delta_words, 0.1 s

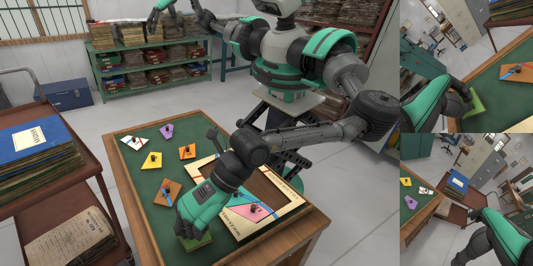R -148 155 1016, 0 100 0, -88 0 -47, 96, tips 15 -12 123, 21 106 124, 4 106 125, -13 107 122, -28 104 102. L -16 438 278, -2 100 0, 89 1 46, 5, tips 15 -37 124, 24 -54 124, 7 -60 126, -10 -41 62, -21 -40 56. Base. Camera 489, -1 56 83, 100 1 0

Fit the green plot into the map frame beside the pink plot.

R right 0 L right 16 up 18 away 10 tipaway 0 close 5t500497499i500500500m500503499r500500500l501500500 B500500500
